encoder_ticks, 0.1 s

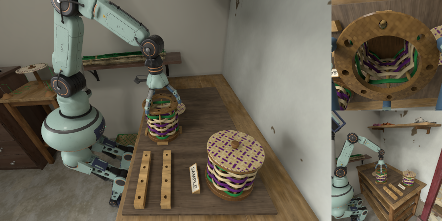R joints 14 11 104 4 54 -71, 426 -101 196, 0 1 -100, 56 83 1, 142, tips 0 -89 142, 78 46 141, -78 46 141. Torso joints 177. Base. Camera 509 -745 591, -8 82 -56, 100 3 -9
2203,2170,3235,2090,2667,1235,142,0,-89,142,78,46,141,-78,46,141,177,0,0,2048

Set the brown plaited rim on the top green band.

2203,2172,3237,2090,2662,1235,142,0,-77,147,61,36,148,-61,36,148,177,0,0,2048
